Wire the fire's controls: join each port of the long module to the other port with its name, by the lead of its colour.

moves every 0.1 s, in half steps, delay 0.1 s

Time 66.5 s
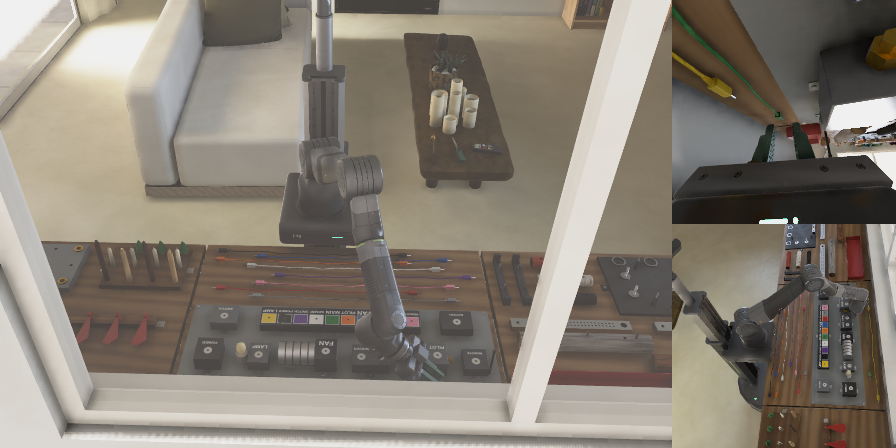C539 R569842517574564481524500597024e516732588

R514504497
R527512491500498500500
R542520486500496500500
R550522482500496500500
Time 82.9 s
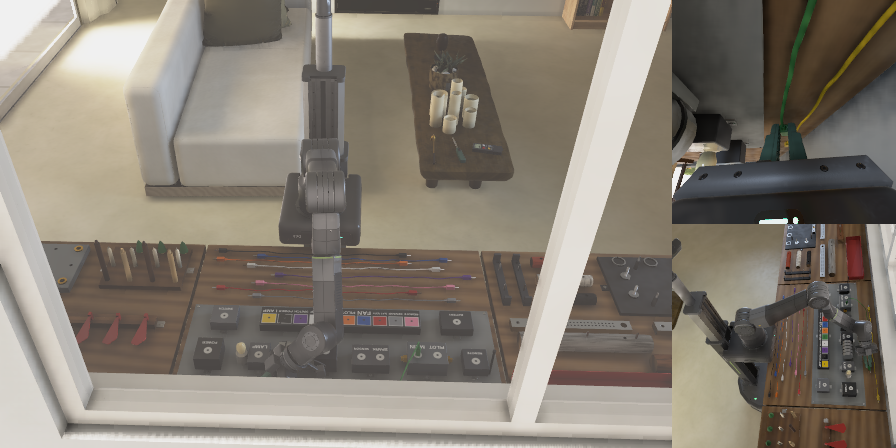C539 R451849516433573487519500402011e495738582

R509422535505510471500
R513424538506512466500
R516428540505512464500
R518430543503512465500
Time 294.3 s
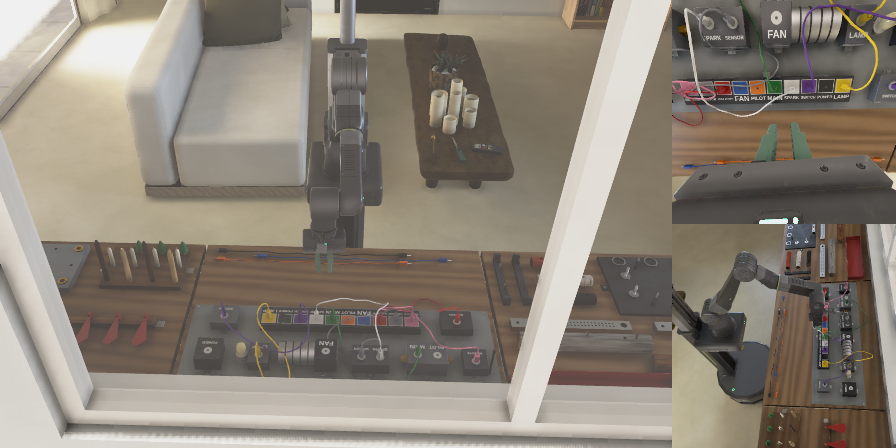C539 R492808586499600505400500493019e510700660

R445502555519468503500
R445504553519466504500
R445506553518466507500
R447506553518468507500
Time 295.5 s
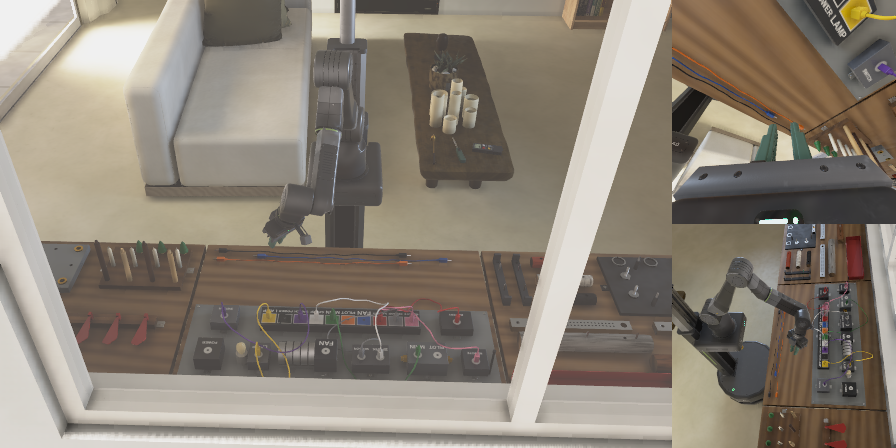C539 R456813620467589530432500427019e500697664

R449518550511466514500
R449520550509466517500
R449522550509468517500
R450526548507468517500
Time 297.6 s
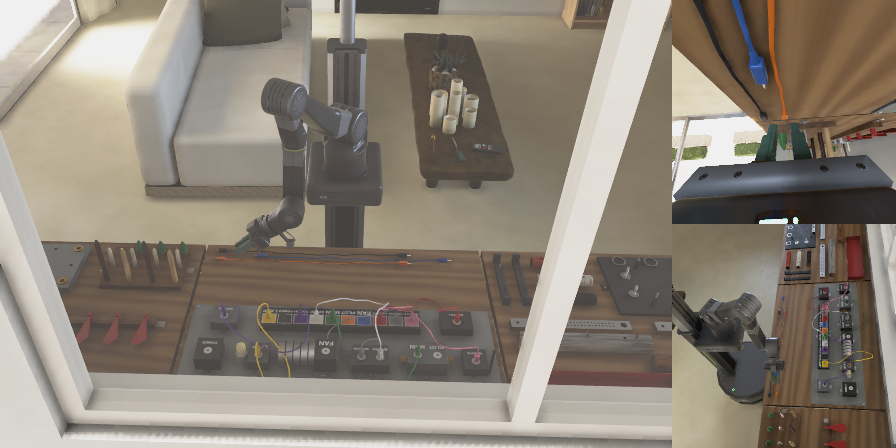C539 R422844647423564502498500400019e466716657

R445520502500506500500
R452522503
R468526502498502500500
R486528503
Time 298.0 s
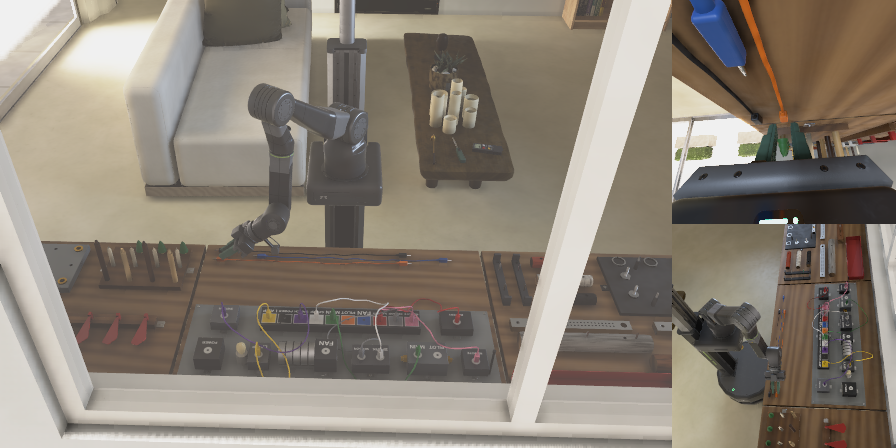C539 R410849647424564504495501400019e457721659

R500520502
R502510502
hold
R502500502
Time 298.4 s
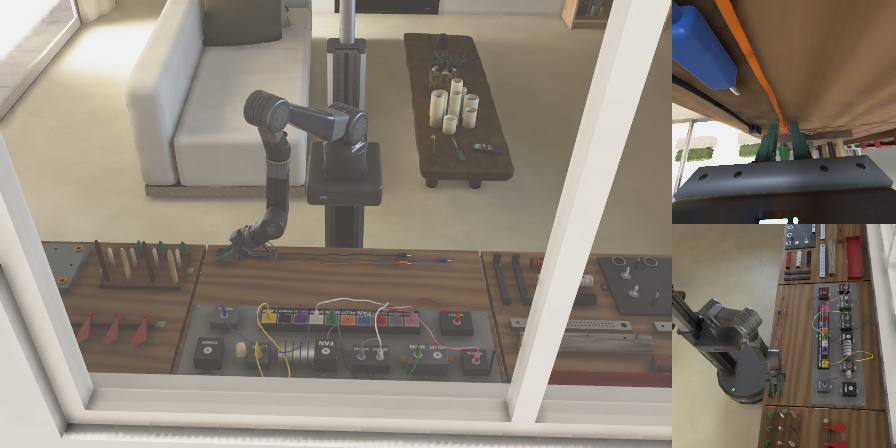C539 R409853647423564504494500400019e454726658

R502500502500500500481
hold
hold
hold
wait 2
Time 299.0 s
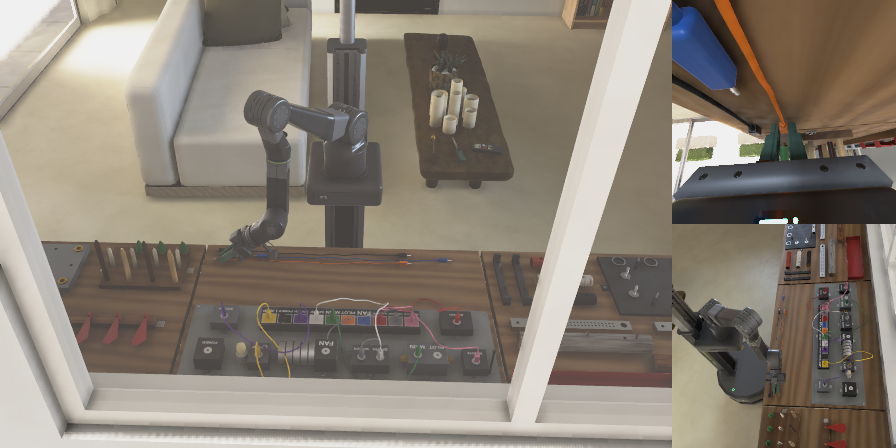C539 R409853647423564504495500400011e454726658

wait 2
R502486500500502498500
R504468499499506496500
R508444499499514492500
R511430496500522488500
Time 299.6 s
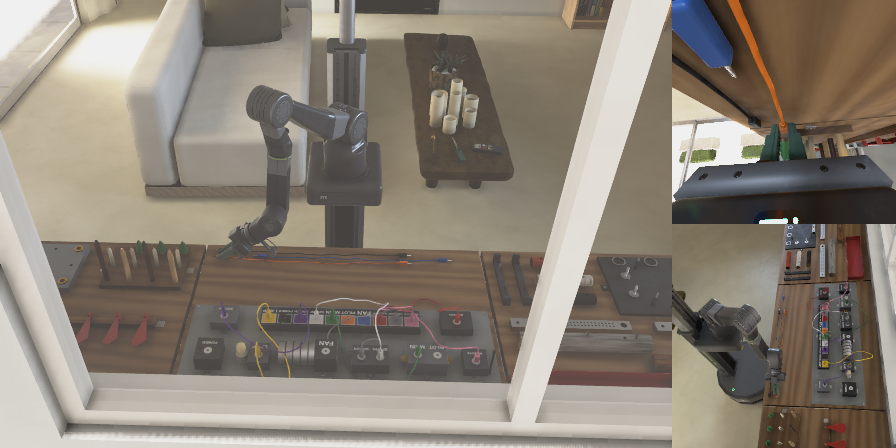C539 R409849647425566507491500400011e456723659

R515428491499526484500
R520432488496530480500
R526436485494532481500
R533440481492532481500
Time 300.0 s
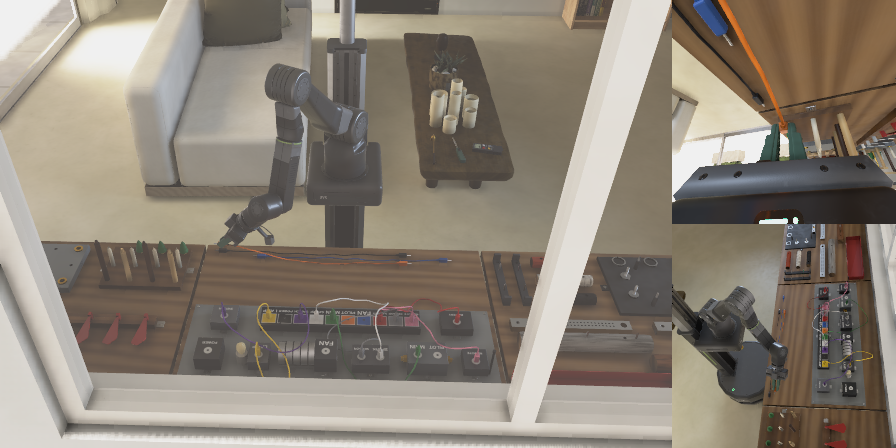C539 R413834644437576519471500404011e469708663

R539444478492532481500
R542448476490532481500
R546456473490532481500
R547460471488532482500
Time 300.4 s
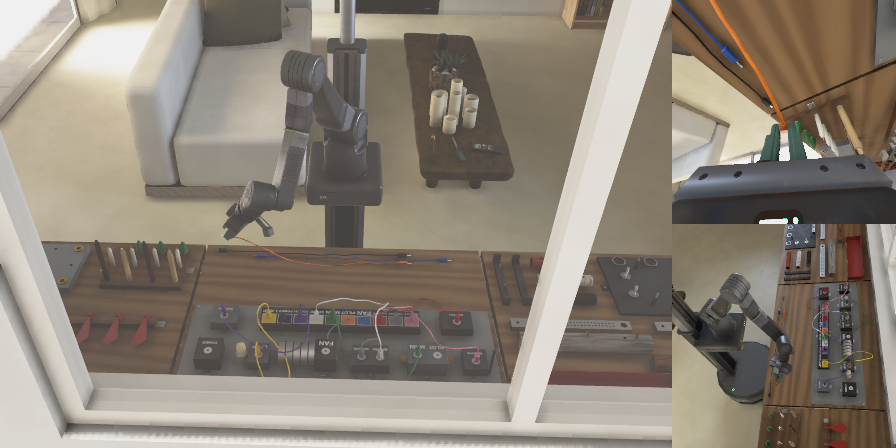C539 R421822639454585526449499414011e479700667

R551464468486532482500
R552466466486532482500
R552472466487532484500
R554476465485532487500
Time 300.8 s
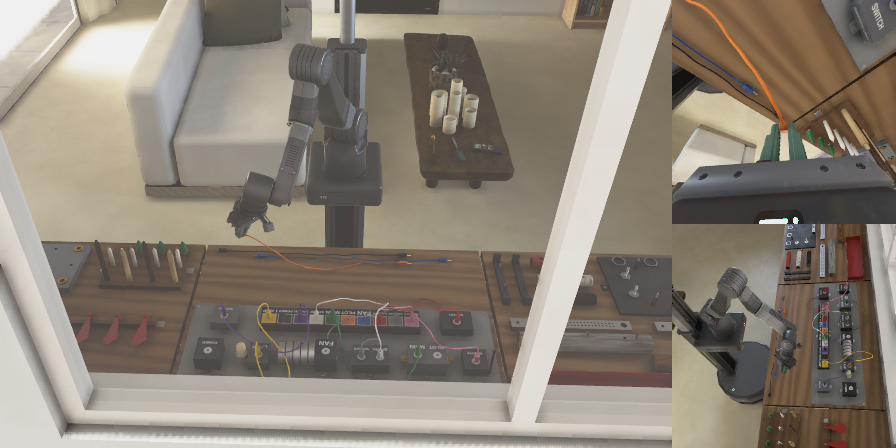C539 R432815631472592526430500428011e485696669

R554478465483530487500
R554480463483530487500
R556484463481530487500
R558486463482530489500
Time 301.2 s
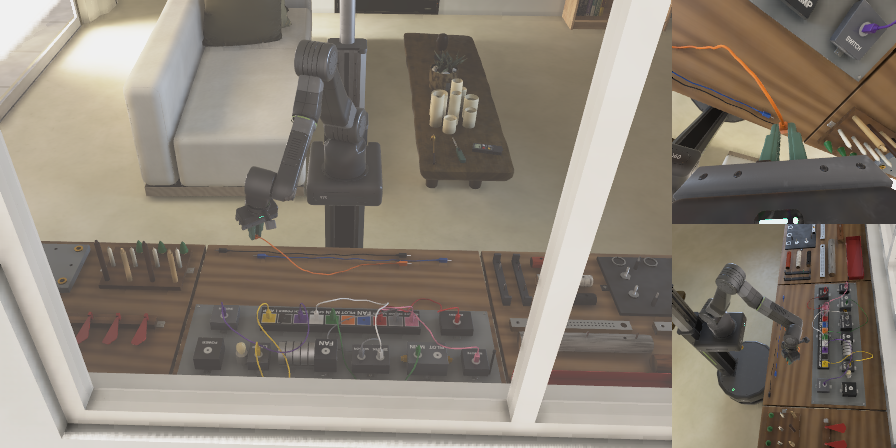C539 R444810623487597520415499447011e488694671

R556488463480532490500
R558490461480532492500
R556492463480530494500
R558494461478530494500
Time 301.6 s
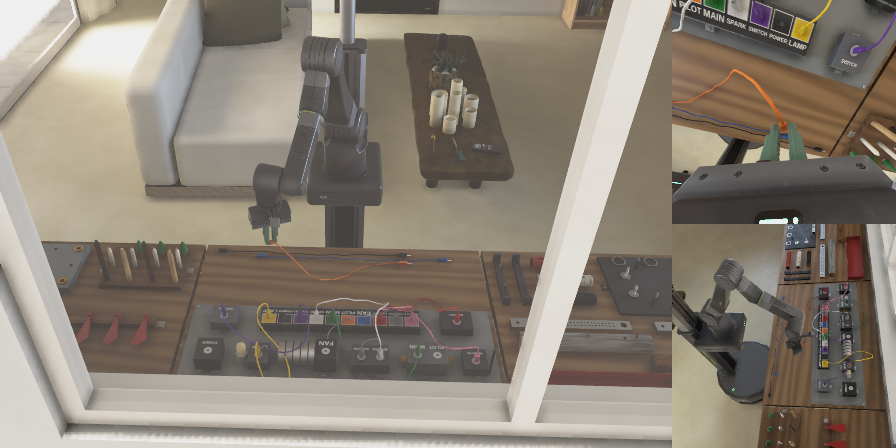C539 R456808614497600507405499469011e492692673

R558494463478530494500
R558496463479530496500
R556498463479532498500
R556500461478530500500
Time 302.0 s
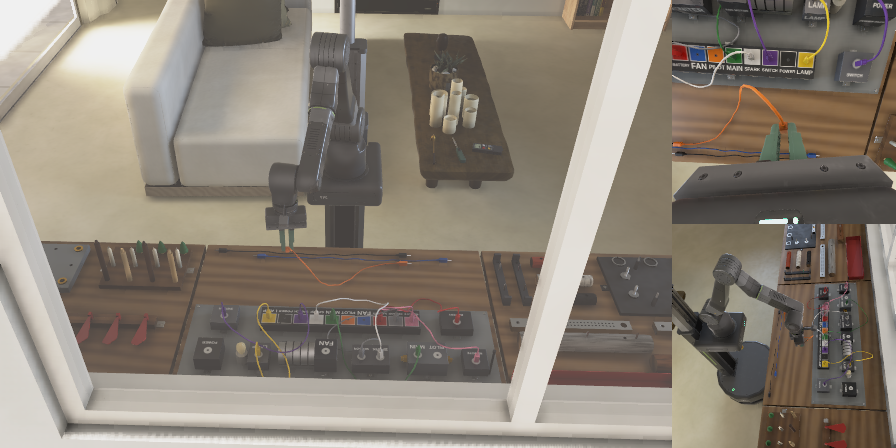C539 R469808605500600491400499492011e497689675

R558500461478530500500
R558502463478530500500
R556504463478530502500
R556508463478532504500
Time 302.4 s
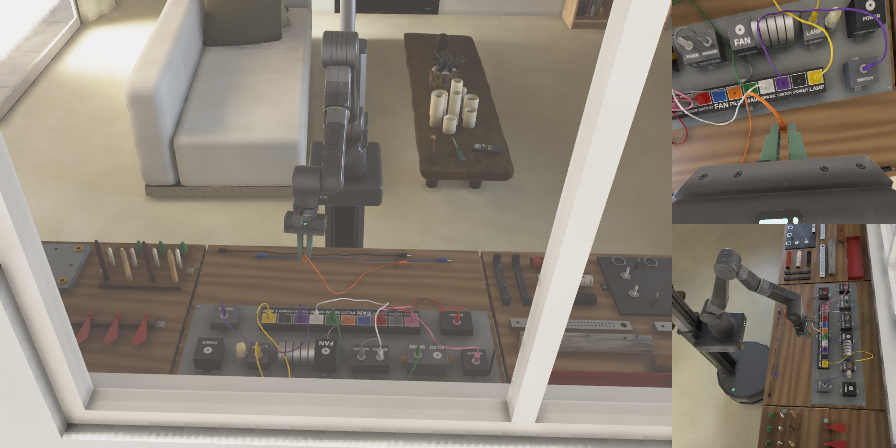C539 R481808596496597476401499515011e504688675

R556512463479532506500
R554514463479530508500
R552518464481530508500
R552522464479532508500
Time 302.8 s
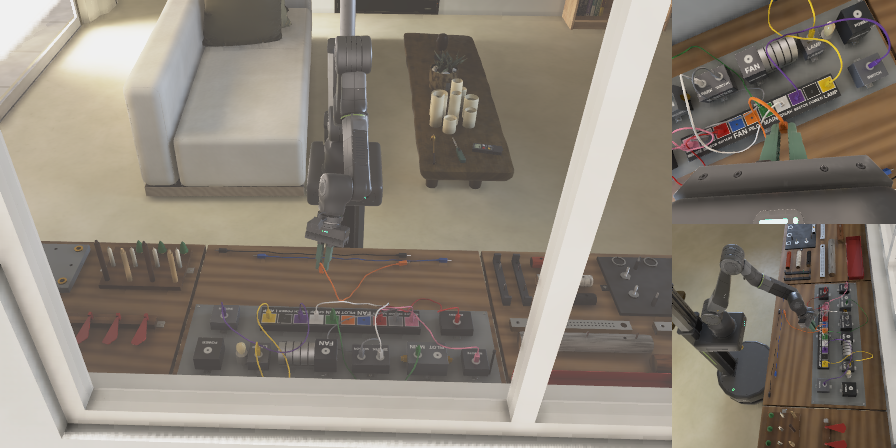C539 R494811588483592464407498538011e513690672

R551530466480532510500
R549536468480530510500
R541542472481530510500
R536550475482530512500
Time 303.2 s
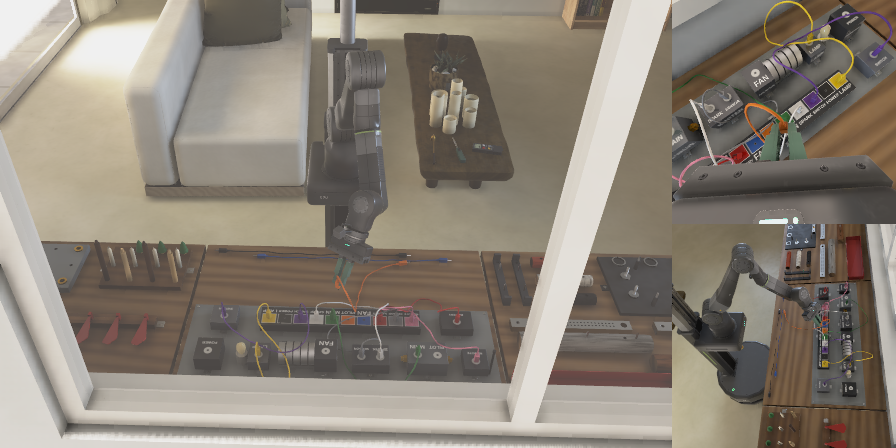C539 R505819580467584457419498559011e521697664

R529560480484526511500
R521566484489520508500
R513556491494510503500
R506540497496504501500
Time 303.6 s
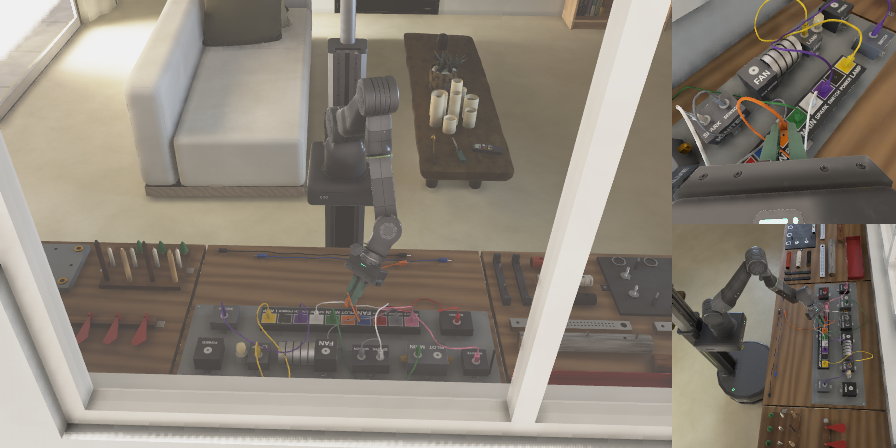C539 R511832576454577456430499572011e529710653

R500518502
R498504502
hold
hold
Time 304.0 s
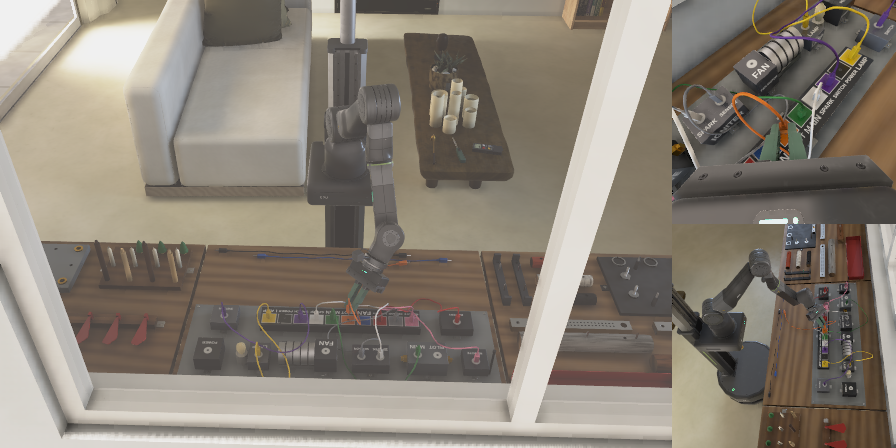C539 R511836576453577456431500572011e530715649

R498510500
R496522501
R496526503
R498520502
R500516502
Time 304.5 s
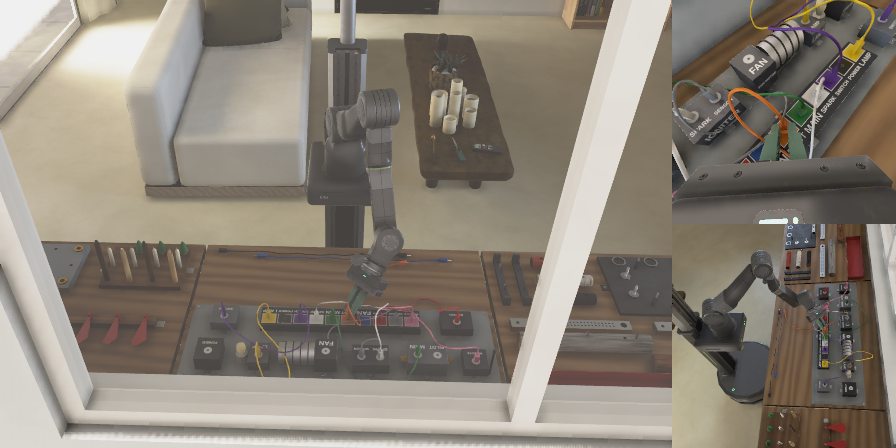C539 R511840576453577456431500572011e530718647

R498514502
R498512502
hold
hold
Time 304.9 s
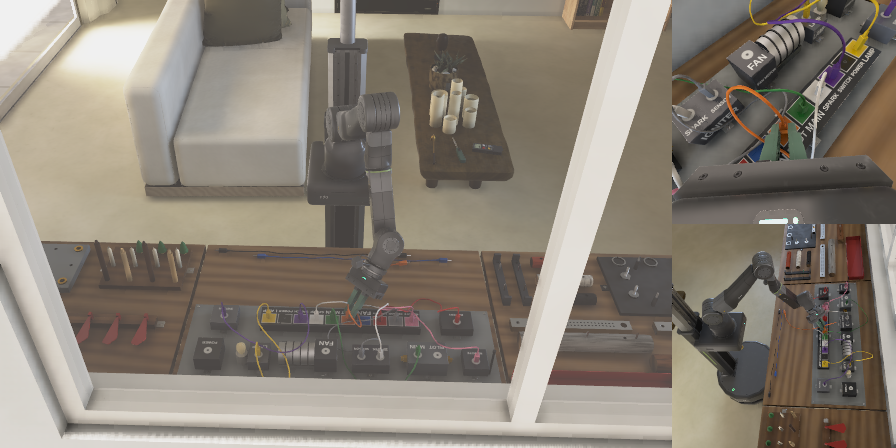C539 R511842576453576455431500572011e530719646

R496518501
R496528499504500497500
R493536497
R491542496
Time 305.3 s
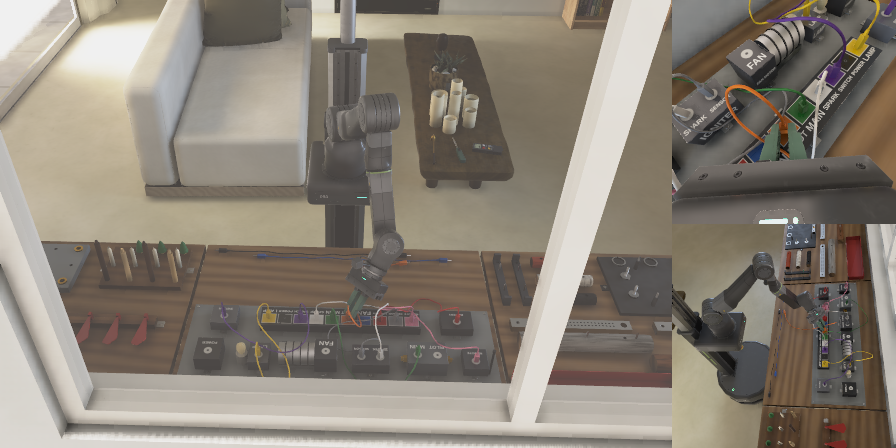C539 R511843576453576455431500572011e530720645

R491536496
hold
hold
R496516499504500497500
R498500500502500500500
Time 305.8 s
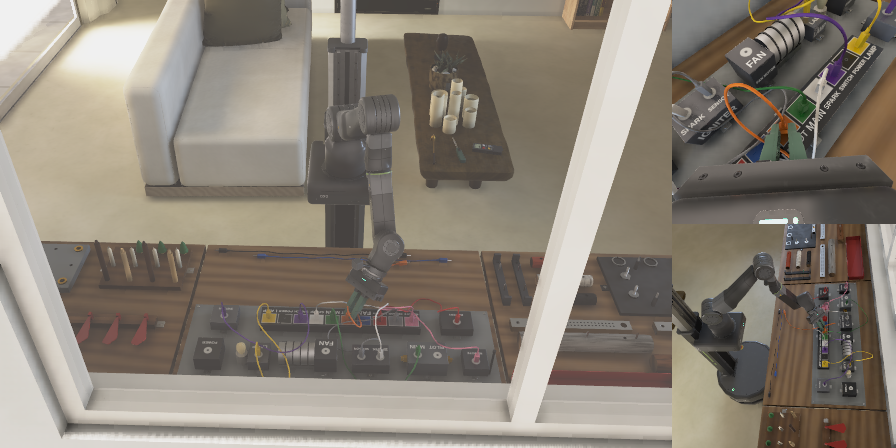C539 R511844576453576455431500572011e530721645

R498496502
hold
R498494500
hold
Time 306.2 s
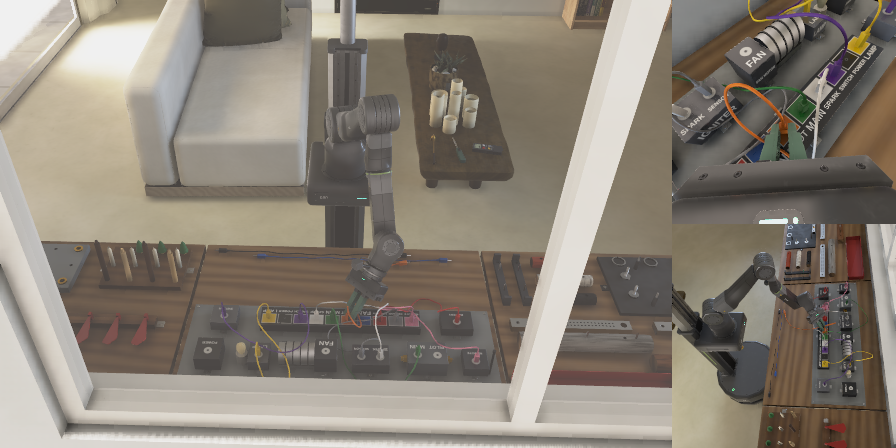C539 R511844576453576456431500572011e530720645

R498494500500500500510
R498494500500500500508
hold
hold
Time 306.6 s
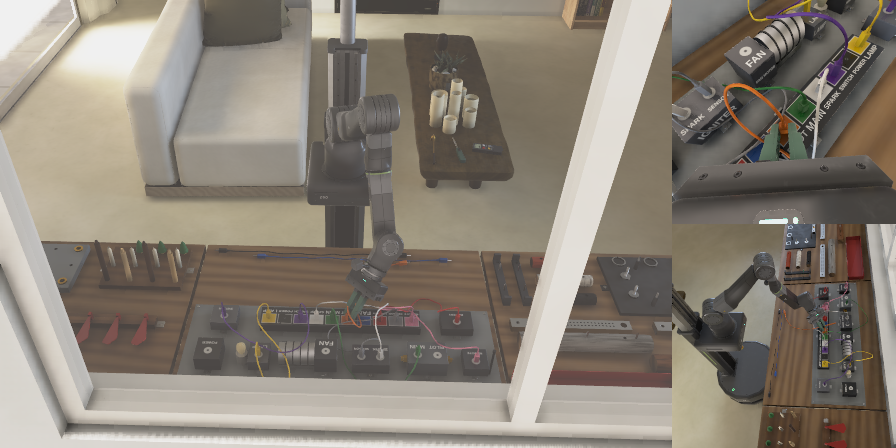C539 R511844575453577456431500572021e530720646

hold
hold
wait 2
R506486509
R513470516
